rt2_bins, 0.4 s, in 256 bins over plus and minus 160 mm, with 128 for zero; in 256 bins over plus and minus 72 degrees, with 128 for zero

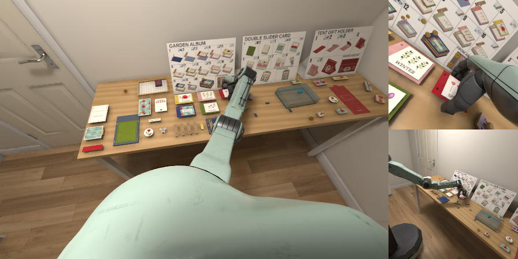R 714 -469 27, 2 0 -100, 99 -17 2, 89, tips 19 2 149, 31 110 150, 8 110 150, -13 49 80. Base. Head -19 58. Camera 96 -23 720, 51 -18 -84, -33 -94 0

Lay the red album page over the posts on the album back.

0 128 128 128 128 128 128 93 128 133 128 128 119 128 128 122 128 128 128 128 128 128 128 128 128
